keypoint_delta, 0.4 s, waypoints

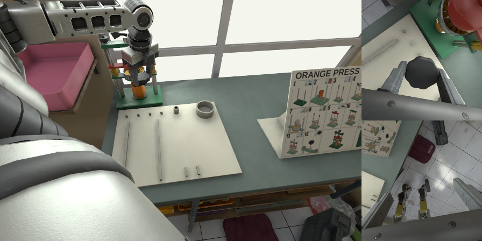R 466 133 131, 0 100 0, 75 0 -66, 110. L -136 342 512, -13 99 11, 62 0 79, 54. Base. Head 41 48. Camera 540, 0 74 67, 100 0 0

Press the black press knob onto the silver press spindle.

R500500500 L467388566526499482502499541 B500500500
